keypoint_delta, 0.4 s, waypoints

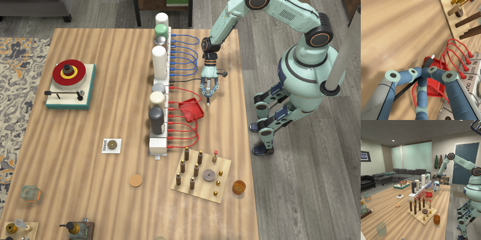R 139 1385 949, -2 72 -69, -93 -27 -25, 0, tips 0 -6 145, 4 5 143, -7 8 146. Base. Camera 1469, 0 87 50, 100 0 0

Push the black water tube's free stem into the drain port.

R496502504426495505425496525t500511493i494495496m515488488 B500500500
